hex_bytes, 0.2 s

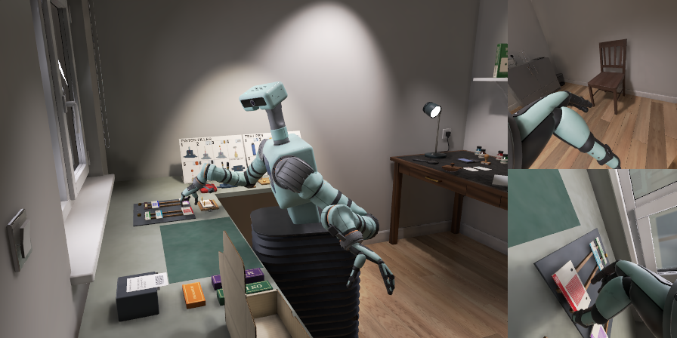R -332 604 1750, -11 92 38, -96 1 -29, 36, tips 12 6 105, 12 72 105, 5 36 63. L 284 533 865, -18 82 -54, -94 2 34, 81, tips 13 10 103, 18 -89 104, 3 -90 105. Base. Camera 649, -1 24 97, 100 2 0

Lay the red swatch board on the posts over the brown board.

82C8328668008008008CF800800800800800800800800800800800800800800800000800800800800800800800800800800800800
